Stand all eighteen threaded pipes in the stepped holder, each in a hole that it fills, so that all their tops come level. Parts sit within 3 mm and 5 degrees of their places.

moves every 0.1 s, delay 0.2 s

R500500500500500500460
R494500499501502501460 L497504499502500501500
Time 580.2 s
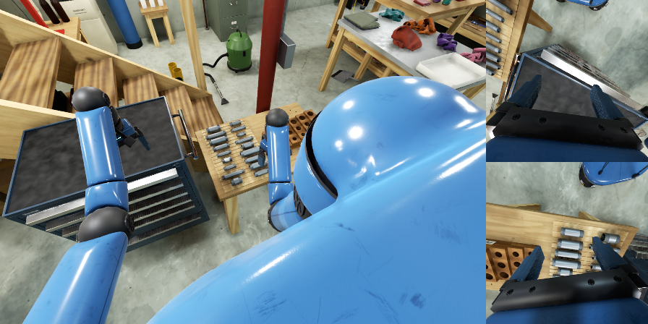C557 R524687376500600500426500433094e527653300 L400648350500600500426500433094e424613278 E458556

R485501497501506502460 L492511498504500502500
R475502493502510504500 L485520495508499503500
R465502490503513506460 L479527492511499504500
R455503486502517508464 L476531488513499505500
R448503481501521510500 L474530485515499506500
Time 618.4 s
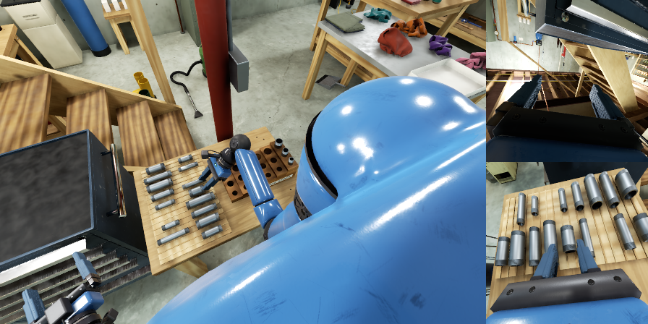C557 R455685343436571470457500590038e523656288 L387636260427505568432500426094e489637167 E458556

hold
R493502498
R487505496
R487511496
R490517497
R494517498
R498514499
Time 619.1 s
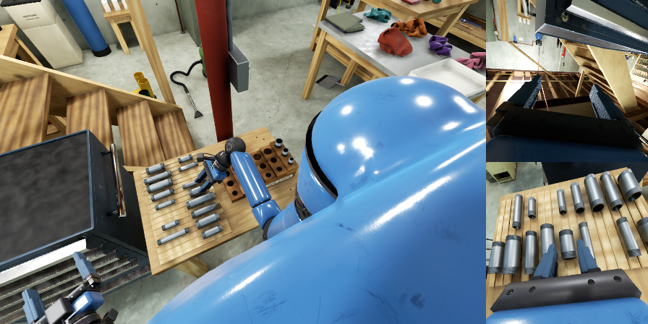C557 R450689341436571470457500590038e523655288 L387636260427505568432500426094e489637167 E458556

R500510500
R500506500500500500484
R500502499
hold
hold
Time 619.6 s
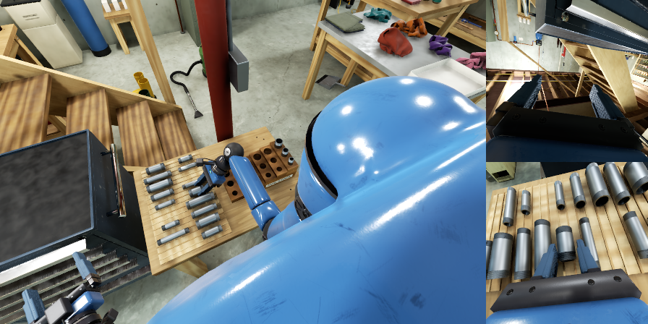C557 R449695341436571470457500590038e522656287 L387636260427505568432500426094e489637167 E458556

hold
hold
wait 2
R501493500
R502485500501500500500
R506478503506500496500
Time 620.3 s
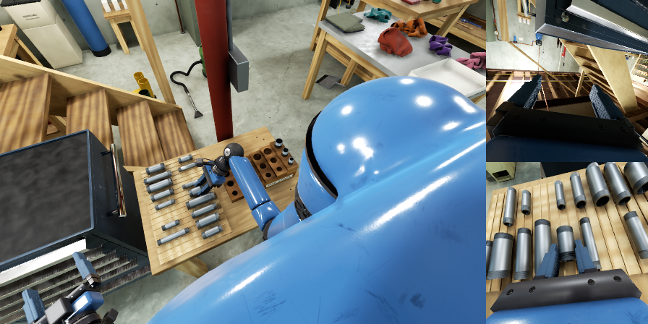C557 R449695341436571470457500590032e523656287 L387636260427505568432500426094e489637167 E458556

R512473506511500492500
R523471512516500488500
R533473517520501484500
R540478520520501483500
R543483522520502483500
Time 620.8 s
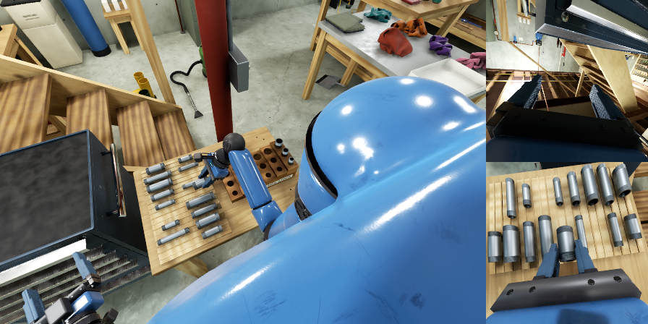C557 R457681345448584486457488589032e523656286 L387636260427505568432500426094e489637167 E458556

R544486524519502482500
R545487525518503481500
R546488525517503480500
R546490525516503479500
R546491525515503479500
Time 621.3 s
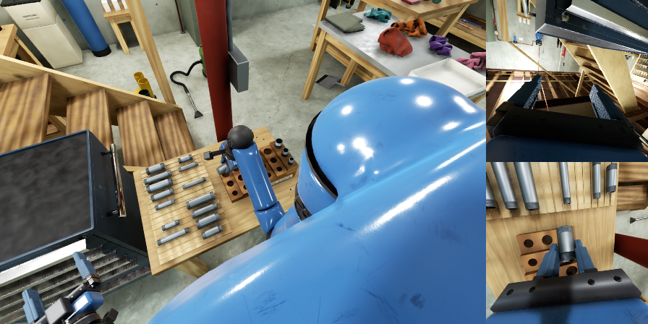C557 R481672358479595521453471584032e524656283 L387636260427505568432500426094e489637167 E458556

R547492525513503479500
R548493525512502478500
R547494525511502477500
R543496522511501476500
R537498519510501477500
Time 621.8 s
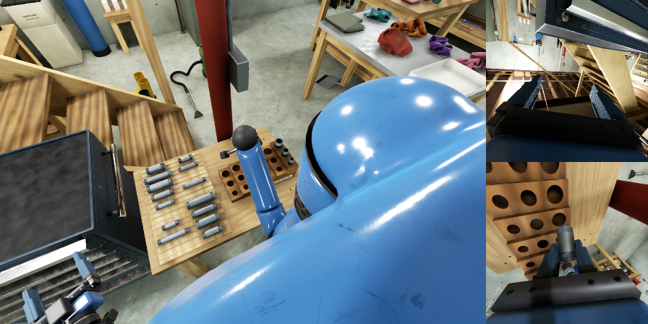C557 R507668372517588545445470578032e525656282 L387636260427505568432500427094e489637167 E458556

R527500514508500481500
R518501509505500486500
R509502505
R503502502501500498500
hold
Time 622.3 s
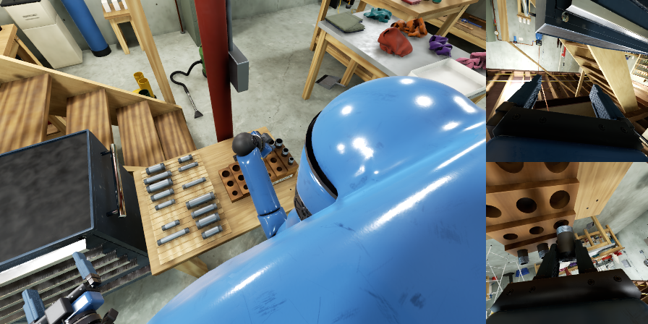C557 R522667380544570556438479575032e527656279 L387636260427505568432500426094e489637167 E458556

hold
R500500500
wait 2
R500502499
R500504498
R500505498
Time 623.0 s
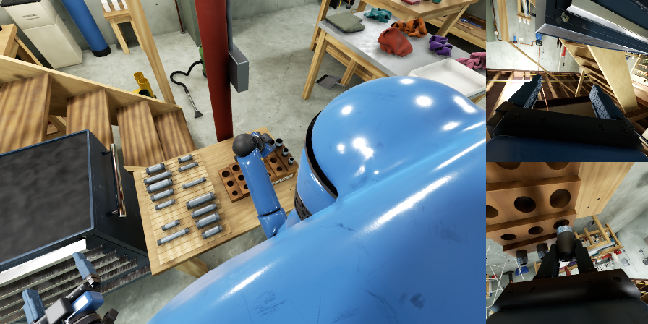C557 R523668380545569557438479575032e527656279 L387636260427505568432500426094e489637167 E458556

R500505499
R500505500
R501505499
R501504498
R501504499499499499500
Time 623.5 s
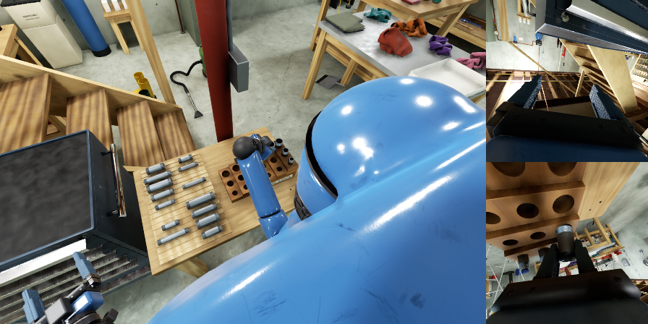C557 R523671380545569557438479575032e527656278 L387636260427505568432500426094e489637167 E458556

R500504500497500497500
R499504500495500496500
R499504500494500495500
R499503501493500495500
R499503501493501495500
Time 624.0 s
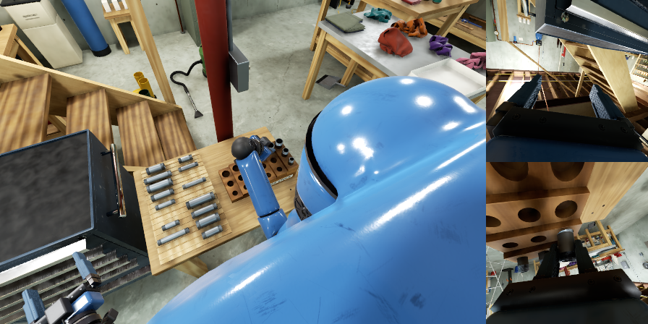C557 R523674380547570554436485575032e527656278 L387636260427505568432500426094e489637167 E458556

R499504501495501496500
R499504501496500496500
R499503501496500497500
hold
hold
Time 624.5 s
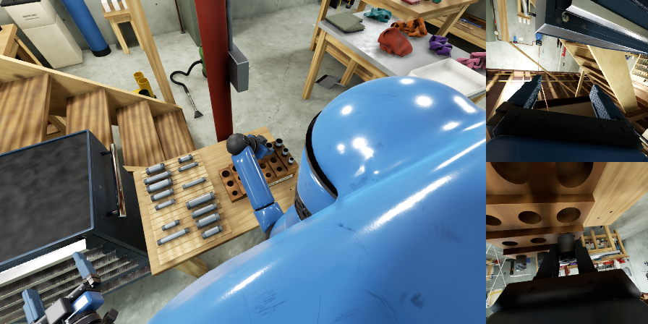C557 R522676381554570546436498577032e524656284 L387636260427505568432500426094e489637167 E458556

R500501500500499500510
R500501500500500500509
R500500500
hold
R500499500
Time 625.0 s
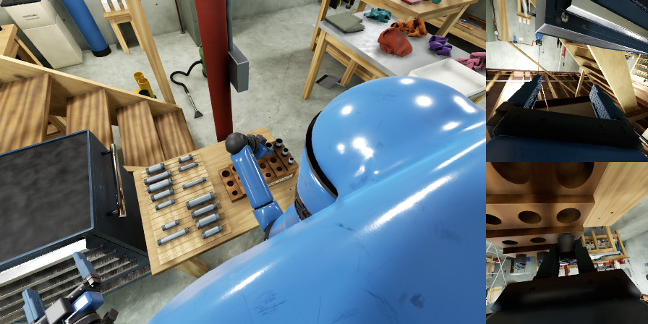C557 R522676381554570546436500577032e524656285 L387636260427505568432500426094e489637167 E458556

R500497500
R499496499
R497494497
R494490496
R487485494
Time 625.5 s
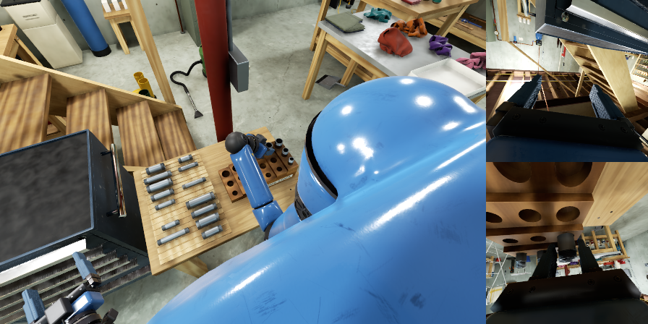C557 R521675381554571546436499577041e523656286 L387636260427505568432500426094e489637167 E458556

R480482492499500501500
R469485494498500506500
R459490497497501512493
R454497499496502517500
R453502501494502520500
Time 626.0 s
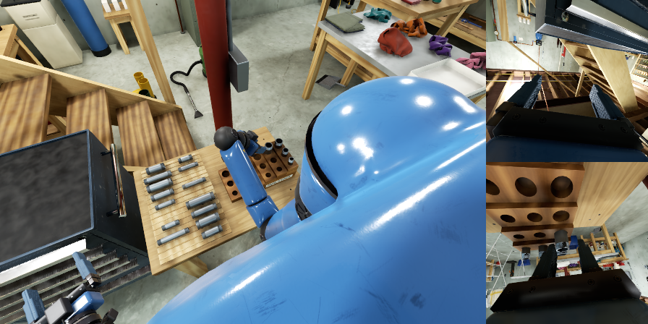C557 R510667378550575544436497577041e520655289 L387636260427505568432500426094e489637167 E458556

R454506503493502522500
R454508504492501523500
R454509504491501522500
R455510505490501522500
R456511505489500521500
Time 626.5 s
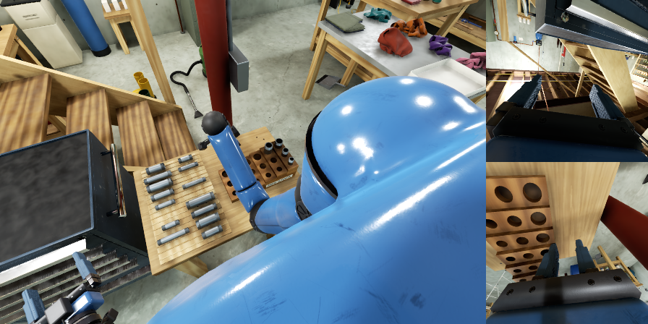C557 R484669378518593533443483580034e513652299 L387636260427505568432500426094e489637167 E458556

R456512506488500521500
R456513506486500521500
R457514506485500520500
R457514506484501519500
R459515506483501518500
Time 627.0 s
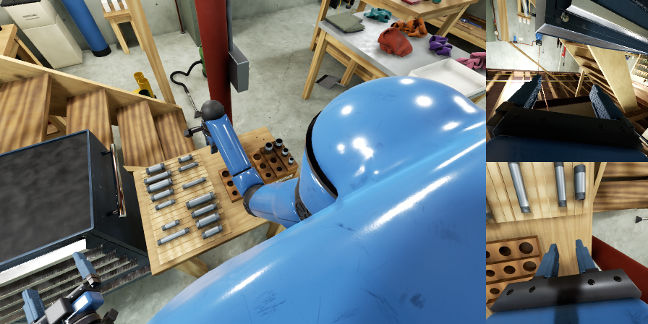C557 R459676381482598509450483585034e508648310 L387636260427505568432500426094e489637167 E458556

R463514505482501518500
R469513505482502518500
R478510504486503515500
R487507502490503510500
R494504501494502505500
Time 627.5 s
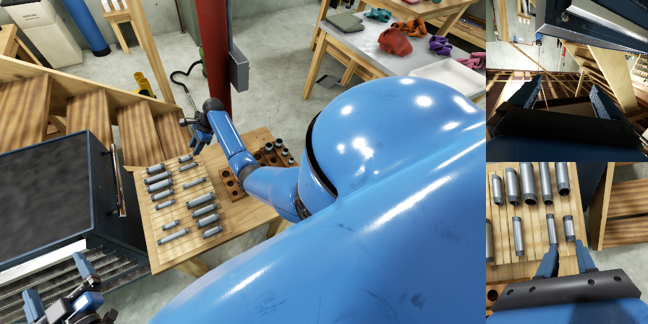C557 R439684383452585479456497589034e504640323 L387636260427505568432500427094e490637167 E458556

R498502500
R499500500500500501500
hold
hold
R494503497
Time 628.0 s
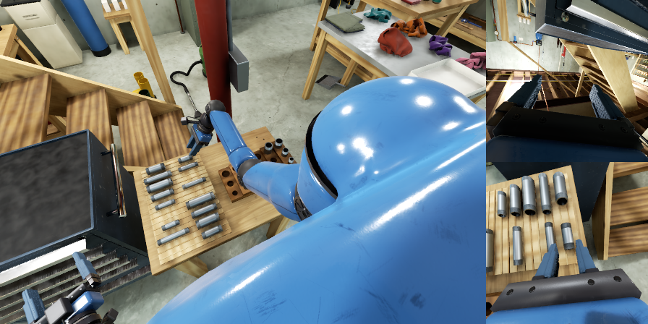C557 R436685384446580474457500591034e503637327 L387636260427505568432500426094e489637167 E458556

R488507495
R488512494
R490517496
R494518497
R498514499
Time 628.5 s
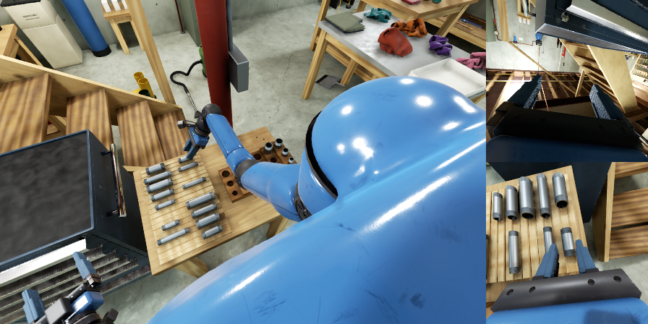C557 R432690382446580474457500591034e502637327 L387636260427505568432500426094e489637167 E458556

R500510500
R500506500
R500503500
hold
hold
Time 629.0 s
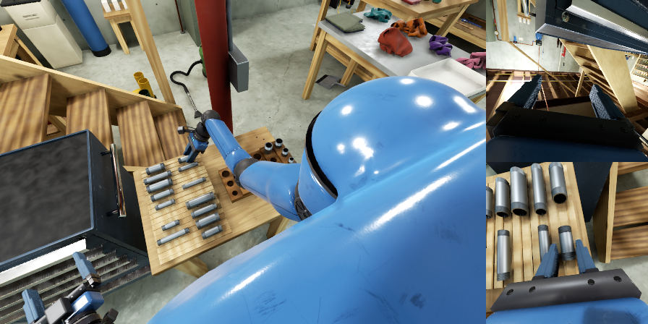C557 R431696381446580474457500590034e500636327 L387636260427505568432500426094e489637167 E458556

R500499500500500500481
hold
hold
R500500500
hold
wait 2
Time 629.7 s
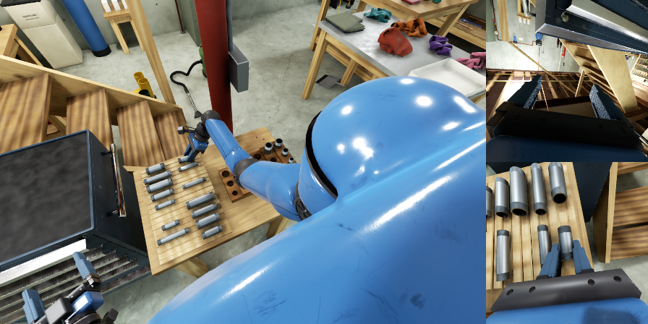C557 R431696381445580474457500590026e500636327 L387636260427505568432500426094e489637167 E458556

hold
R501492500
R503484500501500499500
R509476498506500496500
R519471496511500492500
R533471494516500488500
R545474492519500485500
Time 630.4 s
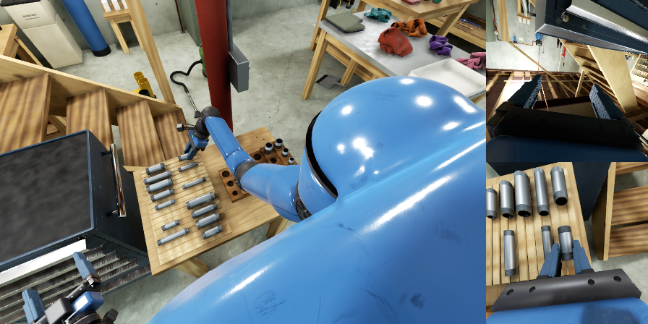C557 R433690381448582478458498591026e502639324 L387636260427505568432500426094e490637167 E458556

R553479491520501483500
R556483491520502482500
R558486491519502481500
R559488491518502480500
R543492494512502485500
